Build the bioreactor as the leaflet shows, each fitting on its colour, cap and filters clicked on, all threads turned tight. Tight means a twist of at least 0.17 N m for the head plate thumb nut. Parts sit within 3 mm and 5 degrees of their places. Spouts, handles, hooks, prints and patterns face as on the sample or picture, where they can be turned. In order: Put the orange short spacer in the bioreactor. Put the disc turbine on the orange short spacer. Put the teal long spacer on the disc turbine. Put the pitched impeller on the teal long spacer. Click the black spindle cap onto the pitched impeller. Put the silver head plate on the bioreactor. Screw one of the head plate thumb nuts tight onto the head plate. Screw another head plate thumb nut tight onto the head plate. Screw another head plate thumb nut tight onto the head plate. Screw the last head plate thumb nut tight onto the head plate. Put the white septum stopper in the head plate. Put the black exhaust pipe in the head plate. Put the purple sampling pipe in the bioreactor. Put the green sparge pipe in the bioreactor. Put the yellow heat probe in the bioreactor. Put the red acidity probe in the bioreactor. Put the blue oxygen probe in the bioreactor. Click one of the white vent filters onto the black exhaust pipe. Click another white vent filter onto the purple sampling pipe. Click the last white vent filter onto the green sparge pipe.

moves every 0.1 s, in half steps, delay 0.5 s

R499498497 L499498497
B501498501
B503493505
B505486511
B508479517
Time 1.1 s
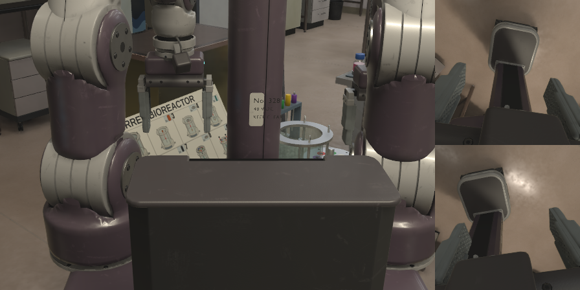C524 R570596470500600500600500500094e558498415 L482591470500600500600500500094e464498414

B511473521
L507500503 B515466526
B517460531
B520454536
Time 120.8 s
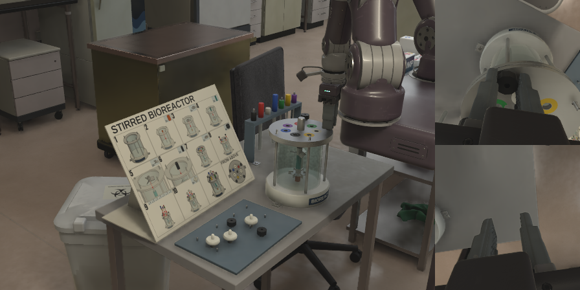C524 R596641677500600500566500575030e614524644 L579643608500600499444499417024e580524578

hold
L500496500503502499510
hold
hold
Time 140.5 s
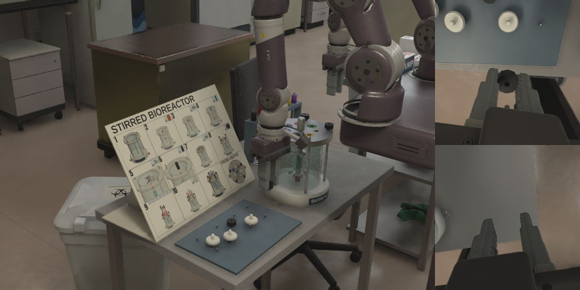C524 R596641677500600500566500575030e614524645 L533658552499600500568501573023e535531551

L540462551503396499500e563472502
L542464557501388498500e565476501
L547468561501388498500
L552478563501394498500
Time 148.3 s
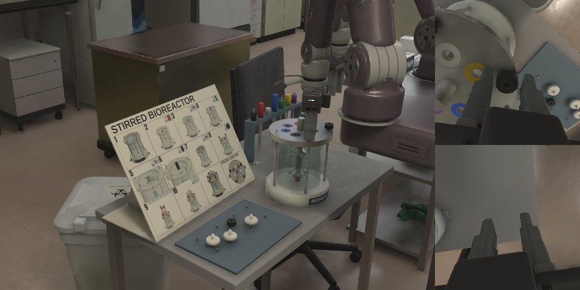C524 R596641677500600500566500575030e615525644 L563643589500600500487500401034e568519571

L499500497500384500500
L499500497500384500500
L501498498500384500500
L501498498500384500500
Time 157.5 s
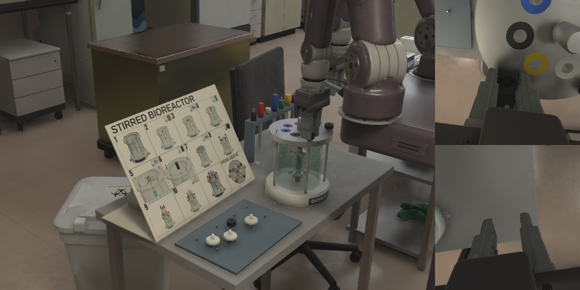C524 R596641677500600500566500575030e614524644 L563643589500600500577500564024e568519571

L499498497502616501500
L499498497502618501500
L499498497501618503500
L499498497501616503500
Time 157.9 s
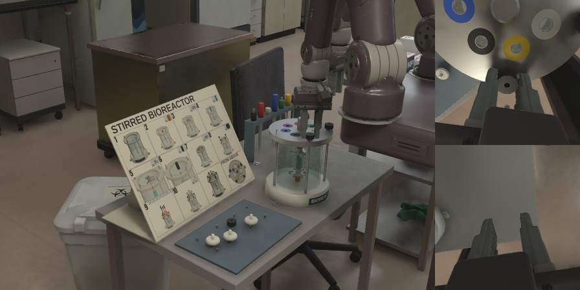C524 R596641677500600500566500575030e614524644 L563643589500600500599500486024e568519571

L499498497502616501500
L499498497502616501500
L499498497502618501500
L499498497502616501500
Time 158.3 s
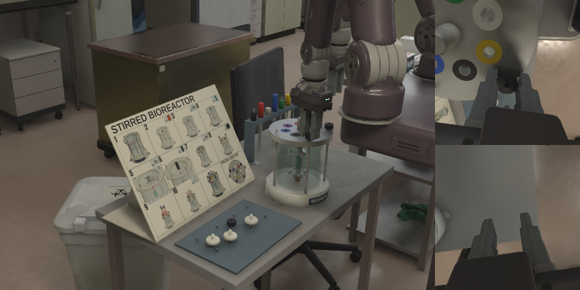C524 R596641677500600500566500575030e614524644 L563643589501600499556499417024e568519571

L499498497502616501500
L499498497502608501500
L499498497502570501500
L499498497502528501500
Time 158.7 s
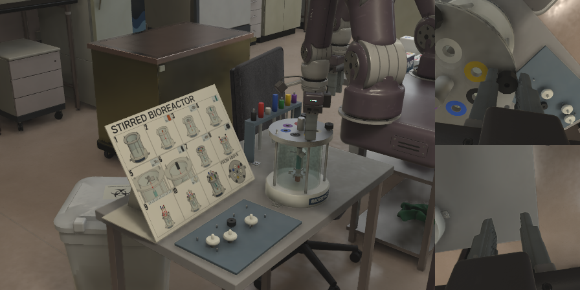C524 R596641677500600500566500575030e614524644 L563643589500600499476499403024e568519571

hold
hold
L499498497503500499510
hold
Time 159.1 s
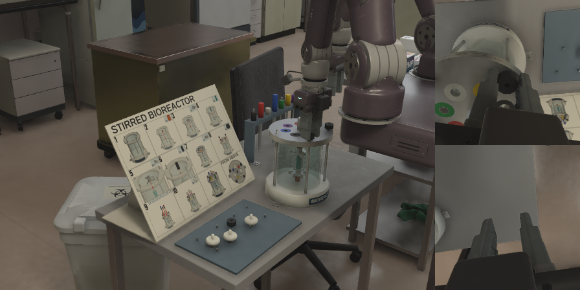C524 R596641677500600500566500575030e614524644 L563643589500600499414500448024e568519571

L499498497
L501498498
L501498498500474500500
L501498498500432500500
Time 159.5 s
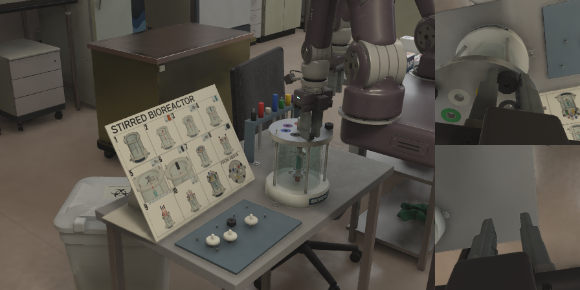C524 R596641677500600500566500575030e614524644 L563643589500600499412500453025e568519571

L502498496500400500500
L502498496500388500500
L501500498500388500500
L499500497500388500500
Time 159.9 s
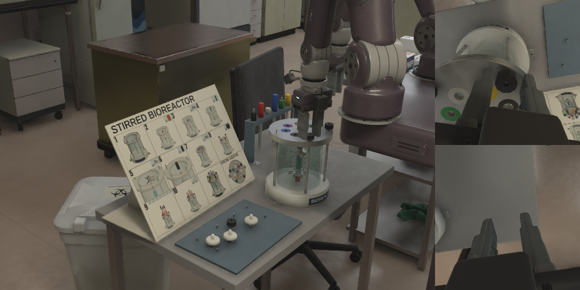C524 R596641677500600500566500575030e614524644 L563643589500600500412500452034e568519571

L499498497500386500500
L501498498501386498500
L502498496501388498500
L500500496500388500500
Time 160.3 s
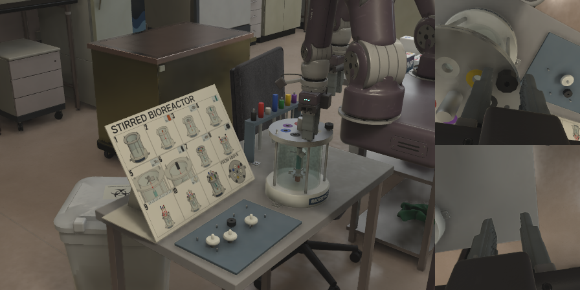C524 R596641677500600500566500575030e614524644 L563643589500600500464500407034e568519571

L499500497500386500500
L501498498500386500500
L501498498501386498500
L501498498501388498500
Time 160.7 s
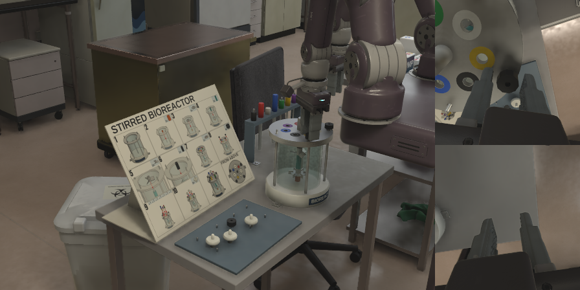C524 R596641677500600500566500575030e614524644 L563643589500600500543500410034e568519571

L501500498500388500500
L502498496500388500500
L502498496500386500500
L499498497501386498500
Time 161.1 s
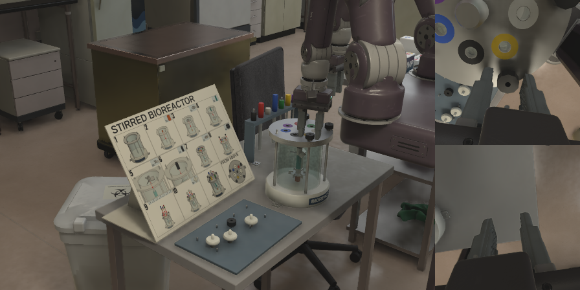C524 R596641677500600500566500575030e614524644 L563643589500600500595500470034e568519571

L499500497501388498500
L499500497500388500500
L502498496500386500500
L501498498500386500500
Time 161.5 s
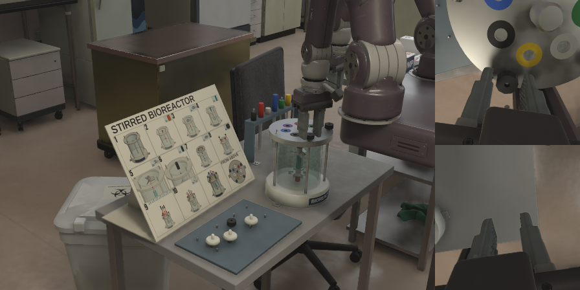C524 R596641677500600500566500575030e614524644 L563643589500600500587500548034e568519571

L501498498500412500500
L501498498502454501500
hold
Le494500508
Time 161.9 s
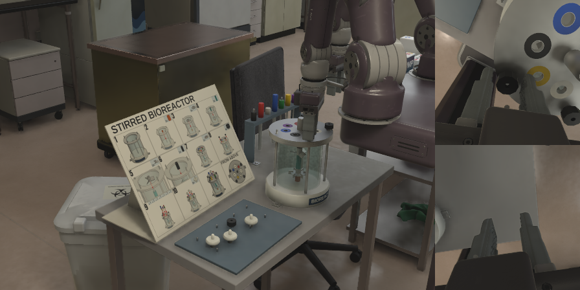C524 R596641677500600500566500575030e614524644 L563643589500600499525501597034e568519571

L500500496500502500466
hold
hold
hold
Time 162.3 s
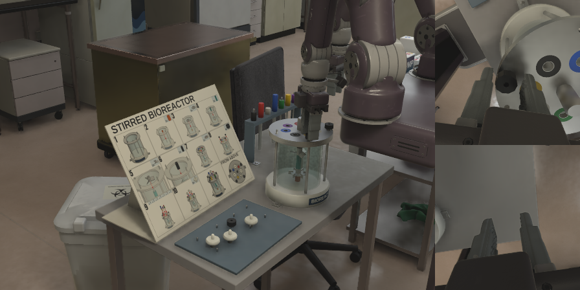C524 R596641677500600500566500575030e614524644 L563643589500600500474500597034e568519571

L501500498500522500500
L501500498500562500500
L501500498500594500500
L501498498500604500500
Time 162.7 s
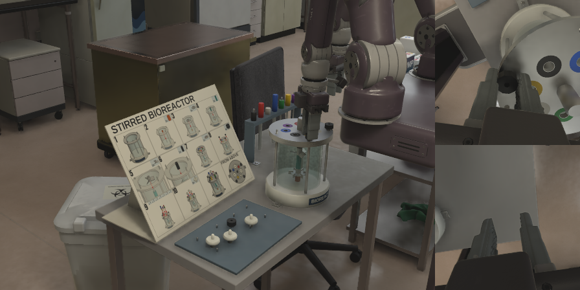C524 R596641677500600500566500575030e614524644 L563643589500600500474500597024e568518571

L501498498500606500500
L501498498500606500500
L501498498500606500500
L500498496499606502500
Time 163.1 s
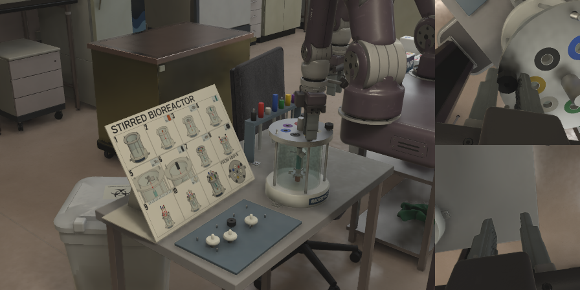C524 R596641677500600500566500575030e614524644 L563643589500600500503500600024e568518571

L500498496499606502500
L500498496499606502500
L500498496499606502500
L500498496501606503500
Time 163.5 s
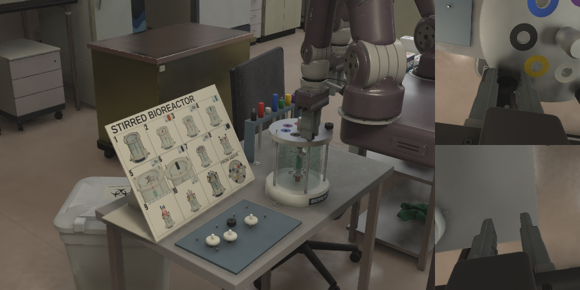C524 R596641677500600500566500575030e614524644 L563643589500600500571500570024e568518571

L499498497501608503500
L499498497499610502500
L499498497500610500500
L499498497500608500500
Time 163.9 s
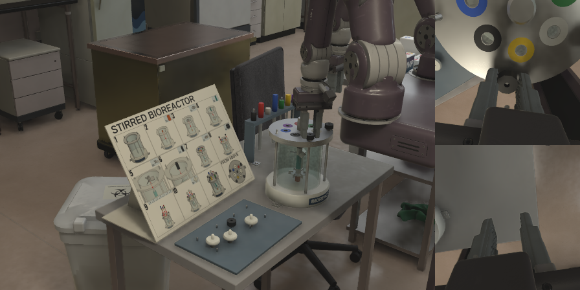C524 R596641677500600500566500575030e614524644 L563643589501600500600499502024e568519571

L499498497502608501500
L499498497501610503500
L499498497501610503500
L501498498500612500500
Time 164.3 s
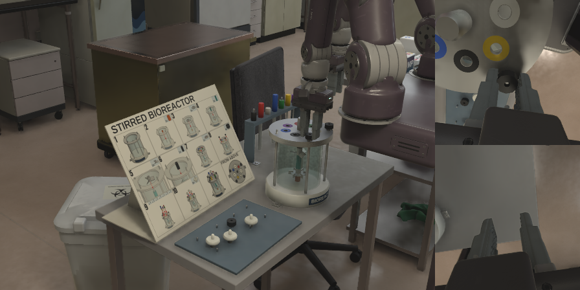C524 R596641677500600500566500575030e614524644 L563643589500600500574500433023e568519571

L501498498500612500500
L501498498500612500500
L502498496502588501500
L502498496502548501500
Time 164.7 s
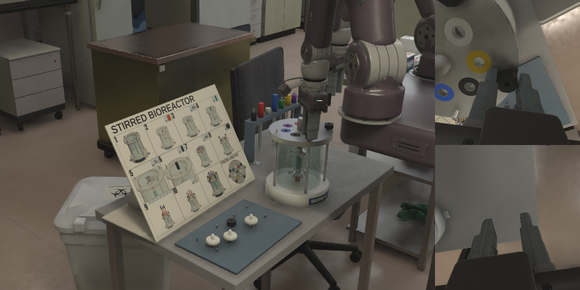C524 R596641677500600500566500575030e614524644 L563643589500600500509500400025e568519571

hold
hold
L499500497500504500513
hold
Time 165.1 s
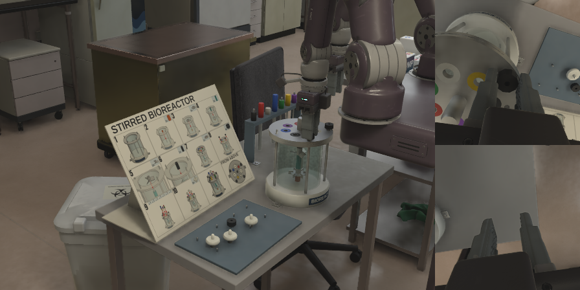C524 R596641677500600500566500575030e614524644 L563643589500600500438500421025e568519571

hold
hold
L502498496
hold
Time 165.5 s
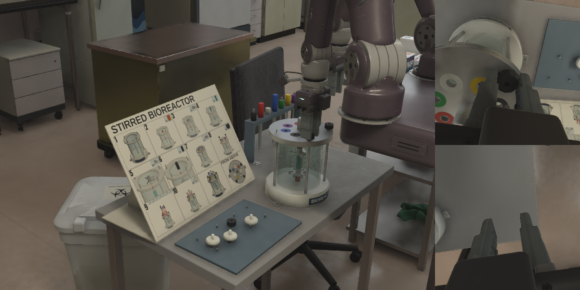C524 R596641677500600500566500575030e614524644 L563643589500600500430500429024e568518571

hold
hold
L499484497
L495472496500496500500
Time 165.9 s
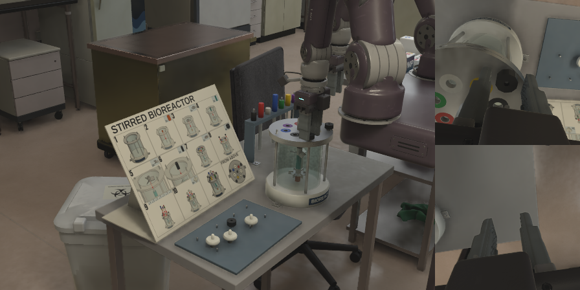C524 R596641677500600500566500575030e614524644 L563643589500600500429500430037e568519571

L478468486500478500500
L456472471500456500500
L438484458500430500500
L427496453500410500500
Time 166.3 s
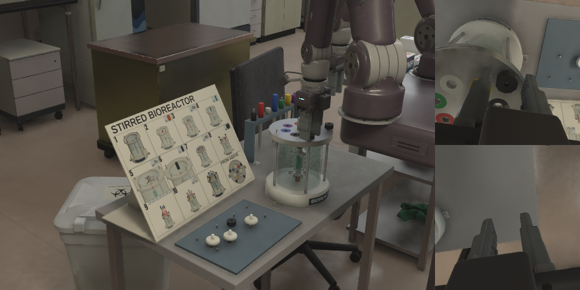C524 R596641677500600500566500575030e614524644 L563643589500600500429500430037e568519571

L427506453500400500500
L430508455500398500500
L438512458497398501500
L440514462497398501500
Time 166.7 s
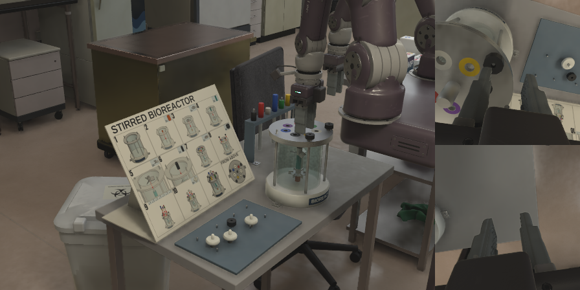C524 R596641677500600500566500575030e614524644 L557637586500600500445500416037e566514565

L442518463499398502500
L444522464499396502500
L448526465500398500500
L447530467500398500500
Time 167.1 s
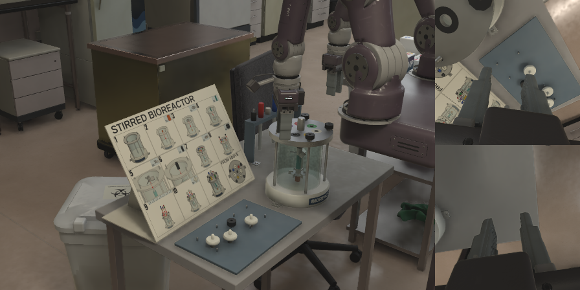C524 R596641677500600500566500575030e614524644 L542638577501600501513501401037e556514560

L449536468499398502500
L453542468499398502500
L457550469500398500500
L458560472500398500500
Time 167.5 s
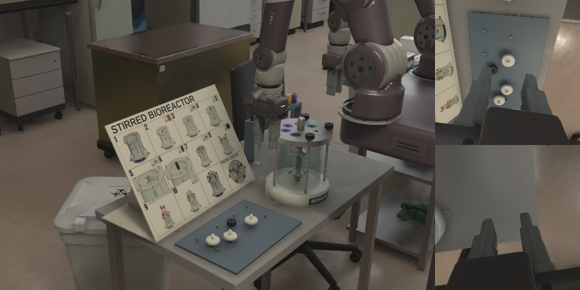C524 R596641677500600500566500575030e614524644 L530642570500600500576500435037e546517557

L461576474499398502500
L464588477499404502500
L475592482500432500500
L484590486501464503500
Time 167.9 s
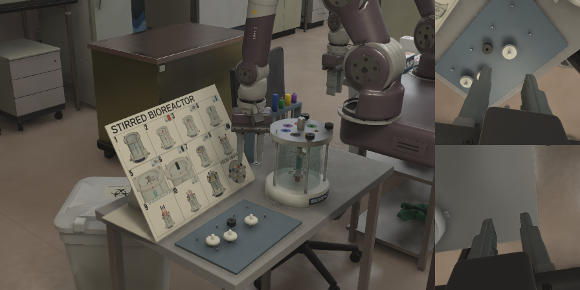C524 R596641677500600500566500575030e614524644 L520650564500600500600500502037e536524554

L493574492501486503500
L498552495
L501528498
L503514499
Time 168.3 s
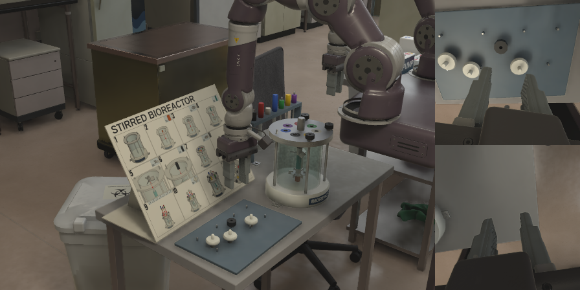C524 R596641677500600500566500575030e614524644 L512666560501600500576500565037e524538554

hold
hold
hold
hold
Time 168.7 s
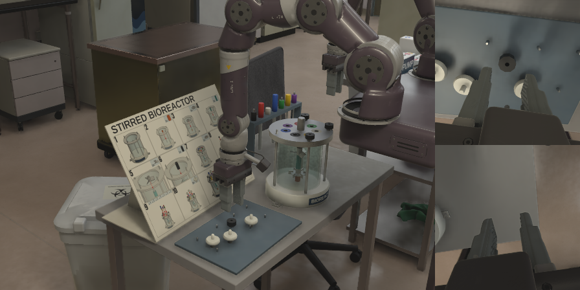C524 R596641677500600500566500575030e614524644 L510680558500600500569500572037e518553555

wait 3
L500510500
L500522500
L500536500
Re499504502 L501540498e484542506
L501534498
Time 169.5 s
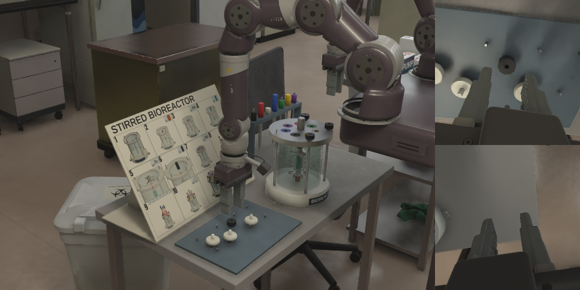C524 R596641677500600500566500575030e614524644 L511681558500600500569500572037e518555555

L501522498
L501510498
hold
hold
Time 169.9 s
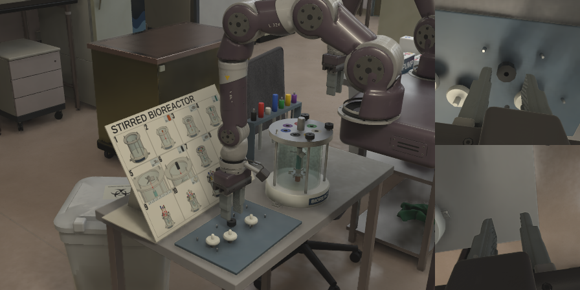C524 R596641677500600500566500575030e614524644 L510687559500600500569500572037e517559555

L503498499500500500463
hold
hold
hold
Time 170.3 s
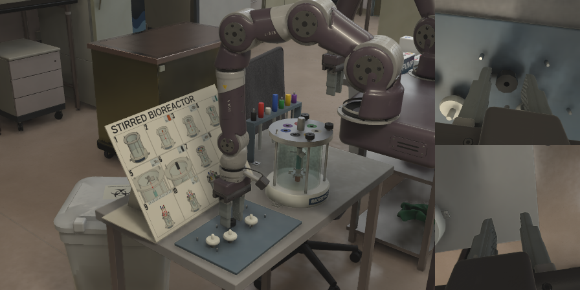C524 R596641677500600500566500575030e615524644 L510691559500600500569500572037e515564556

hold
hold
L500486500
L500468500
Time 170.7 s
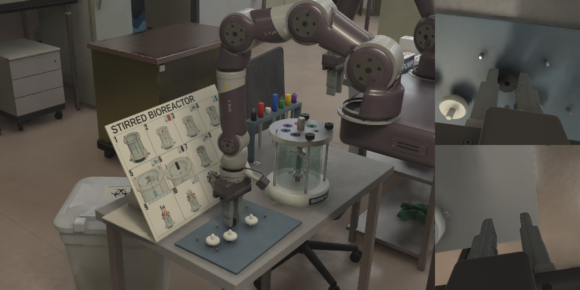C524 R596641677500600500566500575030e615524644 L510691559500600500569500572022e515564556

L502440501
L504418502500496500500e524424491
L506402505500482500500e541410488
L513396510501464498500e549408489
L516398518501438498500e553410494
L520404524501416498500e556418497
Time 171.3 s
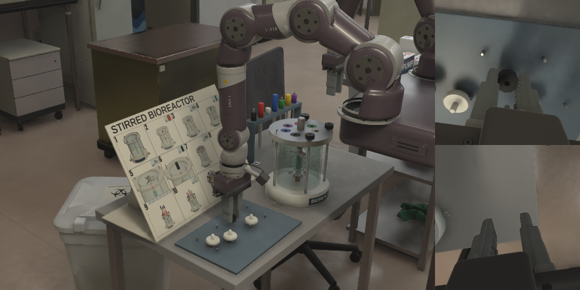C524 R596641677500600500566500575030e615524644 L510687559500600500569500572022e515561556

L523416530499406497500
L526424534501402498500
L529434537501402498500
L533442539501402498500
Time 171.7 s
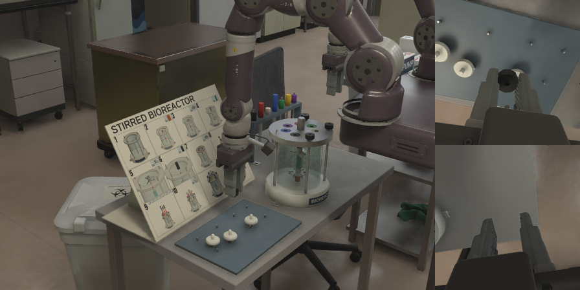C524 R596641677500600500566500575030e615524644 L512667560499600501555500584022e523544554

L535450544501402498500
L538456548503402499500
L540462553503402499500
L544468557501402498500
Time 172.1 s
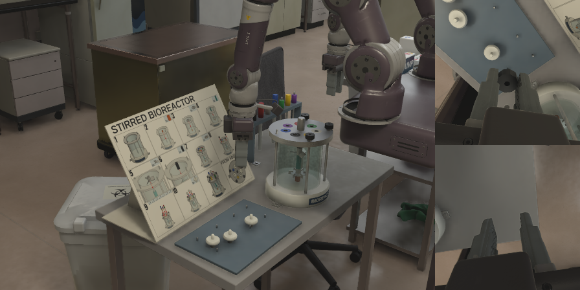C524 R596641677500600500566500575030e614524644 L516650567499600500491500600022e534528554

L549474562501402498500
L551478567503404499500
L555486571503410499500
L556492570501422498500
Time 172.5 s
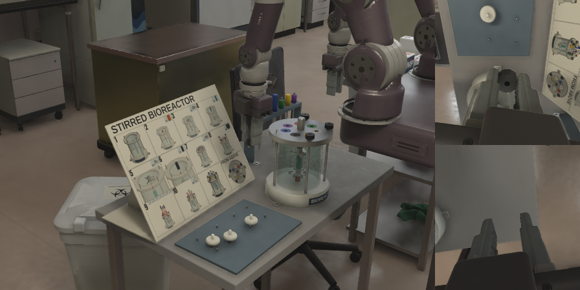C524 R596641677500600500566500575030e614524644 L524640576499600500429500570022e544520556

L546502558501446498500
L534508542503468499500
L519510522503486499500
L507508508
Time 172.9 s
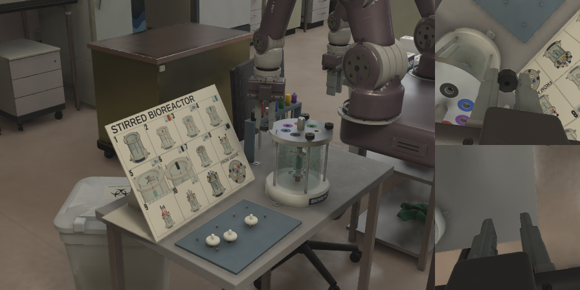C524 R596641677500600500566500575030e614524644 L533635589499600500400499509022e552517561

hold
L501502498
hold
hold
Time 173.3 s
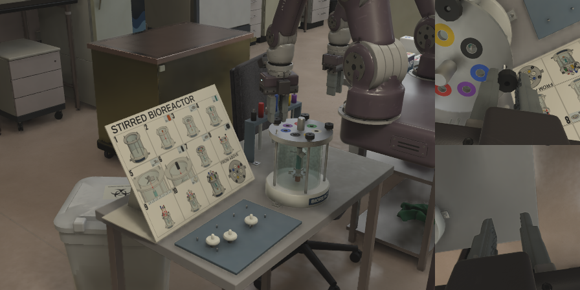C524 R596641677500600500566500575030e614524644 L542636600500600500403499475022e558519568

hold
L499506497
L499514497
L499516497
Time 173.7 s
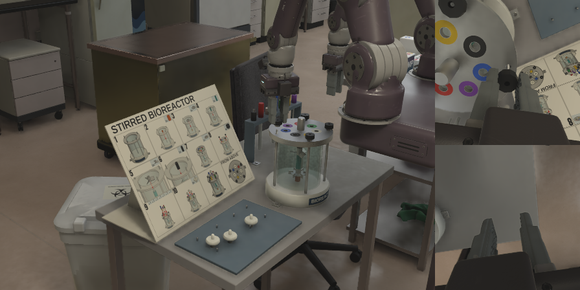C524 R596641677500600500566500575030e614524644 L542637601500600500403500475022e558520569

L499514497
L499508497
hold
hold
L501504498
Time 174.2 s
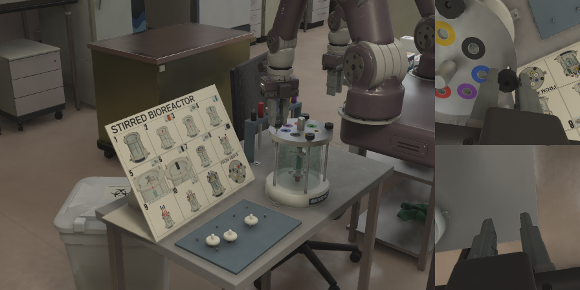C524 R596641677500600500566500575030e614524644 L542639601500600500403500475022e558521570

L501510498500506500500
L501508498500546500500
L501502498500588500500
L498500499502612501500
L498500499502616501500
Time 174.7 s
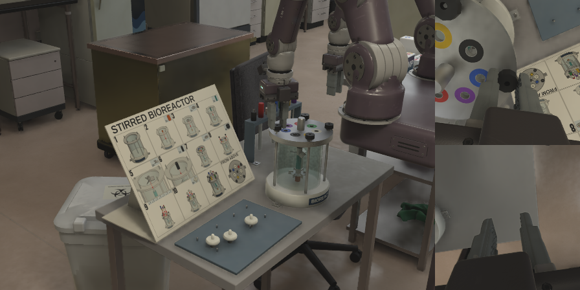C524 R596641677500600500566500575030e614524644 L542641601500600500403500475022e557523571

L498500499502616501500
L498500499502616501500
L498500499501618503500
L498500499501618503500
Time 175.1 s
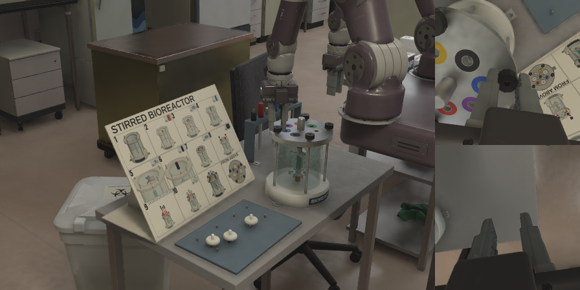C524 R596641677500600500566500575030e614524644 L542642601500600500400500505022e557524572

L498500499502618501500
L498500499502616501500
L498500499501616503500
L498500499501618503500
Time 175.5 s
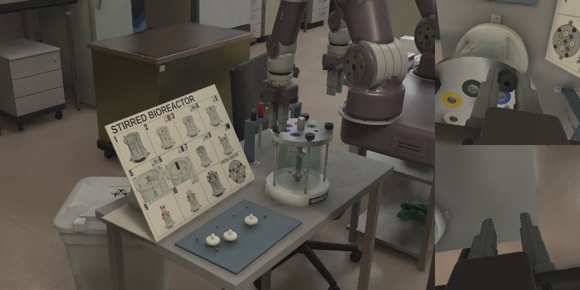C524 R596641677500600500566500575030e614524644 L542642601500600500437500577022e557524571

L498500499502618501500
L498500499502616501500
L498500499501616503500
L500500500501618503500
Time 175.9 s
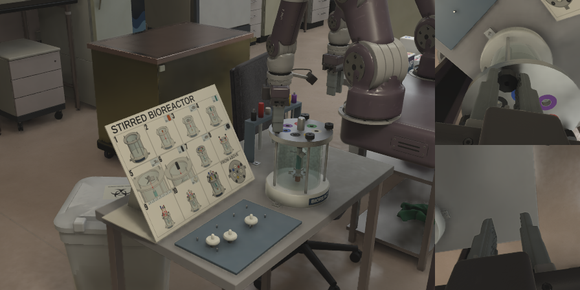C524 R596641677500600500566500575030e614524644 L542642601500600500515500599022e557524571

L500500500502618501500
L500500500502616501500
L500498500502616501500
L500498500502618501500
